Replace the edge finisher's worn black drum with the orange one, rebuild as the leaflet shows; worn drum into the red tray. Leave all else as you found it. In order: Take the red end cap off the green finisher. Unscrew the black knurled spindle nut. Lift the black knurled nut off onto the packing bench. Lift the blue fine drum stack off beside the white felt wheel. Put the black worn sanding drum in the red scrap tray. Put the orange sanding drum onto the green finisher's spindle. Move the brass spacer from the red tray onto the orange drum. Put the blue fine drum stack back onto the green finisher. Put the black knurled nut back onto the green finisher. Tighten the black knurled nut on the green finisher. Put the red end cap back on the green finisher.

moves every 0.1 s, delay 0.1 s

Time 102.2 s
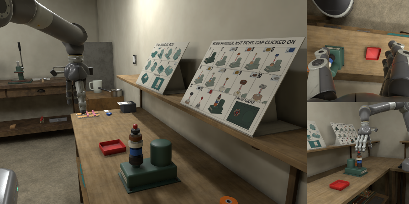C514 R421559497500600500457500590152t500408676i530590678m500590678r470590678e398474402

hold
Ri500503499r500503499
Ri500513494r500513494
Ri500520490r500520490
Ri500527483r500527483
Ri500521485r500521485
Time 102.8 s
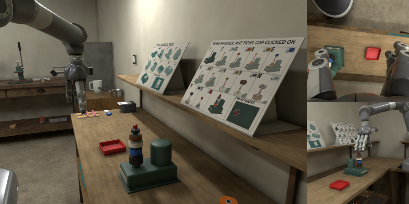C514 R421559497500600500457500590152t500407676i530610668m500590678r470610668e398474402

Ri500513489r500513489
Ri500507494r500507494
hold
Rt500501500m500499500
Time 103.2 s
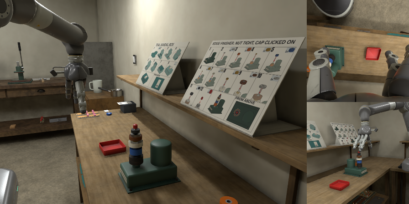C514 R421559497500600500457500590152t500407676i530625657m500590678r470625657e398474402

R503500499500502500500t500509500m500491500
R506501498500504500500t500512500m500488500
R512502496500511500500t500511499m500489499
R517503494500522500500t500509499m500490499
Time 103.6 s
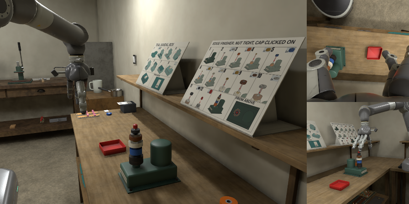C514 R423559496500600500465500594136t500419676i530625657m500578678r470625657e399474402

R522503492500532500500t500507500m500489500
R526504491500539500500t500507500m500488500
R529504490500543500500t500507500m500488500
R530504490500544500500t500507500m500488500
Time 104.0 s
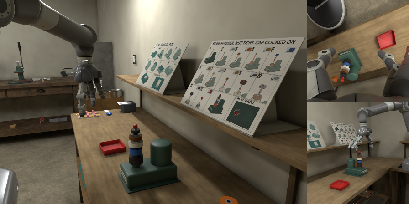C514 R435561493500600500522500598113t500427676i530625657m500564678r470625657e400475402

R531504489500544500500t500508500m500488500
R532505489500545500500t500508499m500488500
R533505489500545499500t500509499m500488500
R534505489500544499500t500509500m500488500
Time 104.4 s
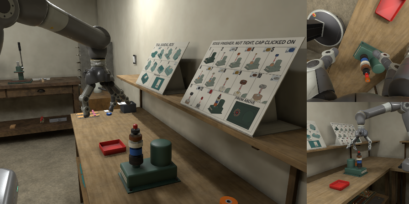C514 R449563488500600500579500561089t500436676i530625657m500549678r470625657e403475403

R534505489500545500500t500510500m500488500
R533505489501545500500t500510500m500488500
R532505488500544499500t500510500m500488500
R531505489500544499500t500511500m500488500
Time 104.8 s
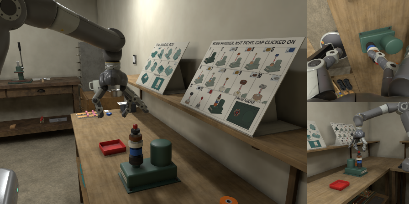C514 R464565483500600500600500495064t500447676i530625657m500534678r470625657e407477405

R531505491500544499500t500512500m500495500
R529504490500544500500t500512500m500495500
R526504491500540500500t500512500m500496500
R523503492500533499500t500512500
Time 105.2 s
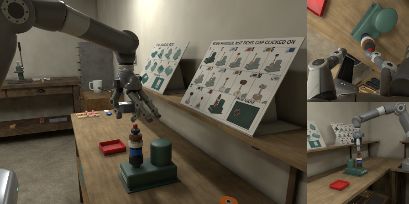C514 R476567479499600500576500435043t500460676i530625657m500527678r470625657e411479408

R517503494500523499500t500512500
R512501496500513499500t500502499i500499501m500496499r500499501
R507501497500505500500t500504499i500495505m500491498r500495505
R503501499500501500500t500508497i500493506m500486495r500493506
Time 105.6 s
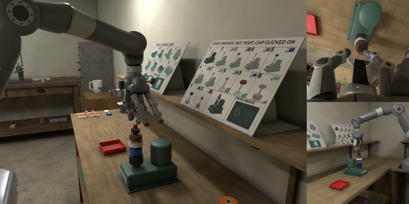C514 R482568477500600500558500418030t500468675i530624658m500521677r470624658e413480409

Rt500510497i500493506m500486495r500493506
Rt500499501i500504497m500507502r500504497
Rt500499502m500514504
R500497499t500498502m500513504
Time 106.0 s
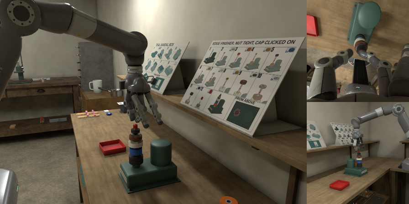C514 R482568477500600500558500418023t500473675i530622659m500519677r470622659e413480409

R500491499
R500489495
R500492489
R500502488
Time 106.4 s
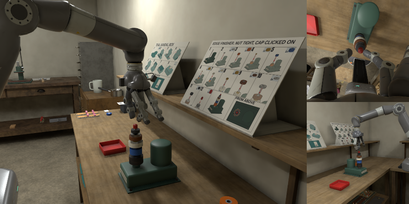C514 R482565474500600500558500419029t500473676i530624657m500525678r470624657e412479407

R500513493m500499500
R500519497500500500500t500504500m500495500
R500517499
R499510500t500504500m500495500
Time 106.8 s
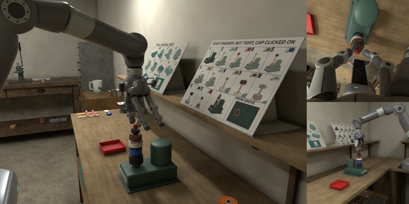C514 R482571472500600500558500419023t500475676i530624657m500521678r470624657e412479407

R500504500t500504500m500495500
R500502500t500504500m500495500
Rt500504500m500495500
Rt500499500m500499500
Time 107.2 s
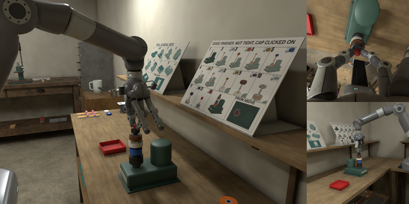C514 R482573472500600500558500419015t500479676i530624657m500517679r470624657e412479407

Rt500507497i500497503m500489495r500497503
Rt500514495i500493506m500478490r500493506
R500499500t500519492i500493506m500472486r500493506
R500497500t500518493i500492506m500474487r500492506
R500495500i500492506m500473487r500492506
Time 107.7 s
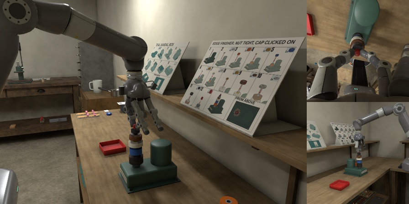C514 R482573472500600500558500419012t500480675i530618663m500515677r470618663e412479407

R500494500i500492506r500492506
R500491499i500492505r500492505
R500491499i500492505r500492505
R498490499
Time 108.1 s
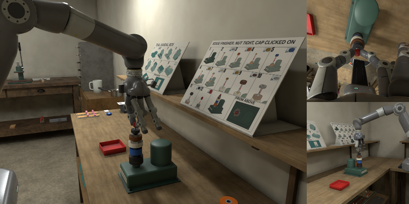C514 R482570472500600500558500419011t500480675i530608670m500515677r470608670e411479406

R494491498500502500500i500493504r500493504
R484497494500505500500
R473504489500508500500
R464513485500512500500i500497501r500497501
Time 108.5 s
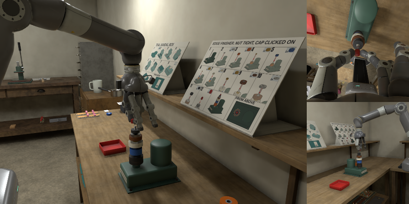C514 R477568470500600500554500416011t500480675i530601674m500515677r470601674e406476402

R458522483500516500500
R459534486500518500500i500497501r500497501
R466543492500519501500i500496501r500496501
R475551497499521501500
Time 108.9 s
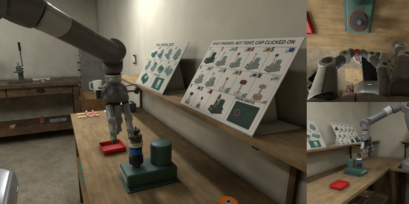C514 R460580464501600501531500405011t500480675i530597675m500515677r470597675e398473396

R483554501499521500500
R484555502500522500500
R483555501501524500500
R484552500501525500500
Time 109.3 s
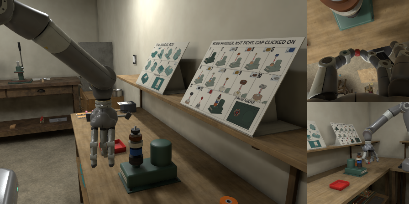C514 R452604464500600499497499400011t500480675i530594676m500515677r470594676e402476405

R485548500501524500500
R489540499500519499500
R495530499500512499500
R498520500501506500500
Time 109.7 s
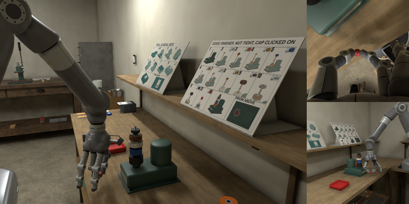C514 R446624464500600499466499406011t500480675i530594676m500515677r470594676e406480415

R500512500m500474488
R500506500t500508497m500487495
R500503500t500499500m500500501
R500502500t500498500m500501500
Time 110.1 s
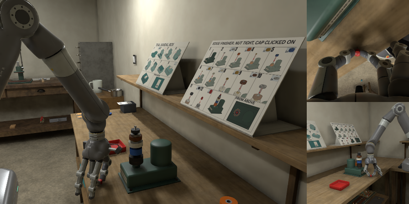C514 R446629464500600500463500407012t500480675i530594676m500516678r470594676e407482417

Rt500497500m500502499
Rt500496500m500503499
Rt500494500i500510495m500507500r500510495
Ri500516491r500516491
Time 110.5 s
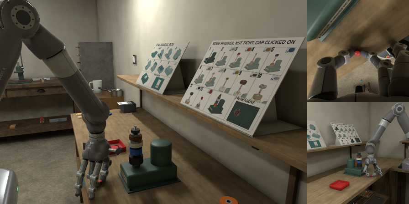C514 R446629464500600500463500407020t500476675i530595676m500519678r470595676e407482417

Rt500498500i500521488r500521488
R500496500i500515490m500502500r500515490
R500490500t500499500i500511493m500502500r500511493
R501480501500501500500t500493500i500508494m500508500r500508494
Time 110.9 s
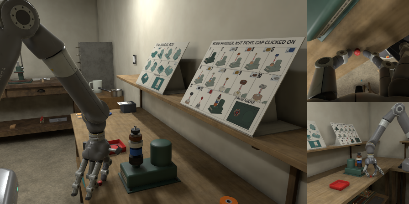C514 R446628464500600500463500407028t500473676i530616663m500524678r470616663e406481416

R503469503500503500500i500506495m500508500r500506495
R508459506500506500500t500494500i500503497r500503497
R514453511500510500500i500505496r500505496
R518451516499512500500r500503497
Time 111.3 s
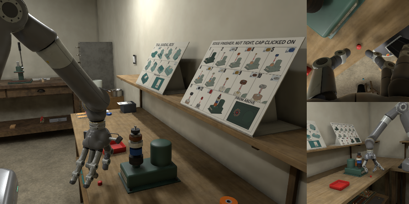C514 R448613466500600501457501410042t500466676i530621661m500532678r470621661e401477408

R519451518499511500500i500503497r500503497
R519452520500510501500
R520453522500509501500
R524455519499508500500
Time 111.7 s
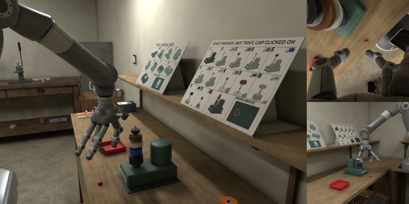C514 R457591474500600501442501418044t500465676i530624657m500533678r470624657e401476407

R528457515499508500500
R534464504500508500500
R540474492500507500500
R539485485500506500500
